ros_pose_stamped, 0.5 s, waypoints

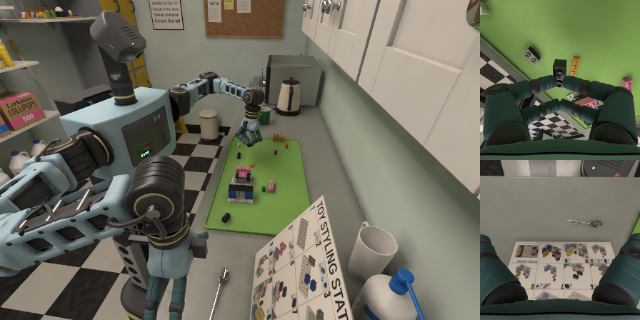R 466 -351 222, 0 0 -100, -25 97 0, 112, tips 19 -95 113, 19 94 113, -19 94 113, -19 -94 113. L 334 355 104, -6 -16 -99, 95 -32 0, 5, tips 19 10 108, 19 -11 109, -19 -6 108, -19 5 108. Base. Camera 646 -520 636, -31 77 -55, 93 37 0
right_pose: {position: {x: 0.4661, y: -0.3506, z: 0.2224}, orientation: {x: -0.128, y: 0.992, z: 0.000, w: 0.001}}
right_gripper: {position: 0.1117}
right_thumb: {thumb_x: 0.0186, thumb_y: -0.0946, thumb_z: 0.1126}
right_index: {index_x: 0.0186, index_y: 0.0942, index_z: 0.1133}
right_middle: {middle_x: -0.0186, middle_y: 0.0942, middle_z: 0.1133}
right_ring: {ring_x: -0.0186, ring_y: -0.0942, ring_z: 0.1133}
left_pose: {position: {x: 0.3337, y: 0.3549, z: 0.1045}, orientation: {x: 0.809, y: 0.581, z: -0.069, w: 0.047}}
left_gripper: {position: 0.0054}
left_thumb: {thumb_x: 0.0186, thumb_y: 0.0104, thumb_z: 0.1080}
left_index: {index_x: 0.0186, index_y: -0.0112, index_z: 0.1092}
left_middle: {middle_x: -0.0186, middle_y: -0.0058, middle_z: 0.1082}
left_ring: {ring_x: -0.0186, ring_y: 0.0054, ring_z: 0.1081}
base: {forward: 0.0000, left: 0.0000, turn_left: 0.000}

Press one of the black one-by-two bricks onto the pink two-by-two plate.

right_pose: {position: {x: 0.4662, y: -0.3507, z: 0.2223}, orientation: {x: -0.128, y: 0.992, z: 0.000, w: 0.001}}
right_index: {index_x: 0.0186, index_y: 0.0945, index_z: 0.1131}
right_middle: {middle_x: -0.0186, middle_y: 0.0945, middle_z: 0.1131}
right_ring: {ring_x: -0.0186, ring_y: -0.0945, ring_z: 0.1131}
left_pose: {position: {x: 0.3925, y: 0.2062, z: 0.1007}, orientation: {x: 0.619, y: 0.780, z: -0.055, w: 0.066}}
left_gripper: {position: 0.0000}
left_thumb: {thumb_x: 0.0186, thumb_y: 0.0060, thumb_z: 0.1050}
left_index: {index_x: 0.0186, index_y: -0.0027, index_z: 0.1036}
left_middle: {middle_x: -0.0186, middle_y: 0.0016, middle_z: 0.1032}
left_ring: {ring_x: -0.0186, ring_y: -0.0019, ring_z: 0.1031}
base: {forward: -0.0001, left: 0.0000, turn_left: 0.000}
